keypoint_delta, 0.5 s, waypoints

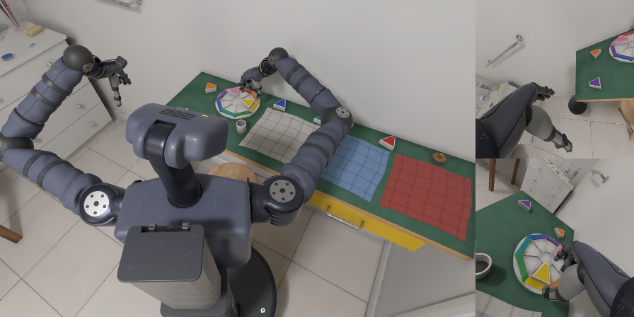R 20 727 892, -3 100 2, -82 -3 58, 39, tips 15 10 124, 15 84 126, 6 44 74, -10 40 66, -21 39 59. L -432 580 744, 0 100 0, 1 0 -100, 96, tips 15 12 123, 21 -106 124, 4 -106 125, -13 -107 122, -28 -104 102. Base. Camera 1643, -4 80 60, 100 5 0

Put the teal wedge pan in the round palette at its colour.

R592492435476500485533498529t500500500i500500500m500500500r500500499l500500500 L501500500 B500500500
